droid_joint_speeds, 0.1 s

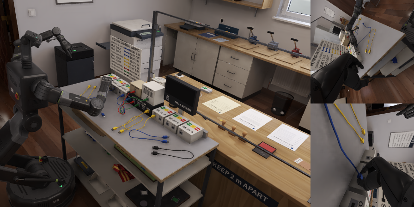R joints 67 29 -59 85 68 -47 -64, 640 -54 906, 70 4 -71, -5 100 1, 4, tips 16 33 124, 16 59 125, 7 45 63, -10 43 56, -22 42 51. L joints 118 69 -97 77 129 -82 -86, 502 400 1074, 35 0 -94, 0 100 0, 20, tips 15 -22 124, 15 -71 126, 7 -43 74, -10 -40 66, -21 -39 59. Torso joints 248. Base. Camera -499 -1743 1941, 61 62 -49, 74 -66 9

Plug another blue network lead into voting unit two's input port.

[0.00, 0.00, 0.00, 0.00, 0.00, 0.00, 0.00, 1.00, 0.002, 0.030, -0.010, 0.000, -0.021, -0.010, 0.000, 0.000, 0.000, 0.000, 0.000, 0.000, 0.000, 0.000, 0.000, 0.00, 0.00, 0.00, 0.00, 0.00, 0.00, 0.00, 0.79, 0.000, 0.000, 0.000, 0.000, 0.000, 0.000, 0.000, 0.000, 0.000, 0.000, 0.000, 0.000, 0.000, 0.000, 0.000, 0.000, 0.000, 0.000, 0.00]
